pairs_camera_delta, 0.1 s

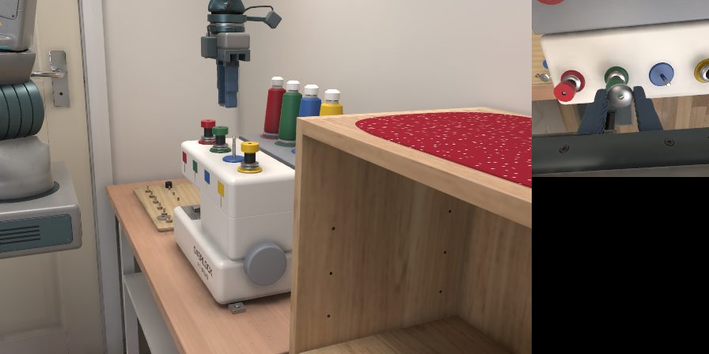R -71 -143 1002, -1 96 28, 39 26 -88, 29. Camera 1160, 2 -96 -27

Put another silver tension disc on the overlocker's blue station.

position x=+12 y=+25 z=-48 rotation rx=-0.5 ry=+0.0 rz=+0.0 grip=-28
